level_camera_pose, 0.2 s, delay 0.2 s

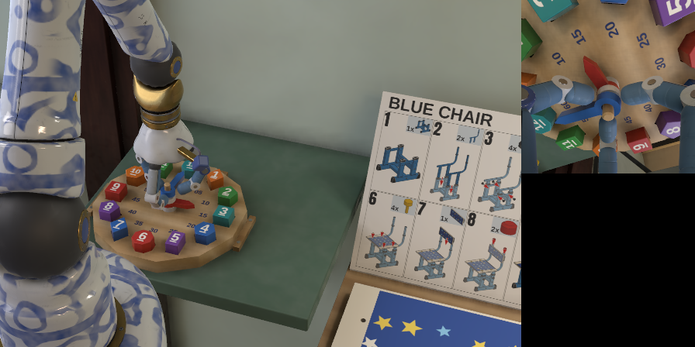R -153 884 1074, 0 100 1, -97 0 -23, 29, tips 0 -23 133, 19 11 133, -20 11 133. Base. Camera 935, 0 62 79, 100 0 0
R462721518500600501403500477029t500500500i500500500m500500500 B500500500

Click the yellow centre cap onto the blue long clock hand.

R461711521500600501403500477030
